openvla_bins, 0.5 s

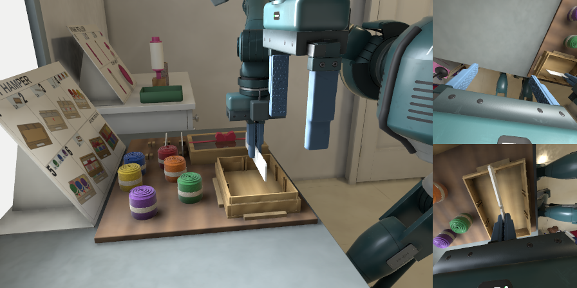R 80 14 696, 3 94 34, 99 -6 9, 2. L 86 -27 369, 2 94 34, -13 -34 93, 110. Base. Camera 357, -3 -94 -34

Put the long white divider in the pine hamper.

125 132 127 128 128 128 0 128 128 128 128 128 128 255 128 128 128
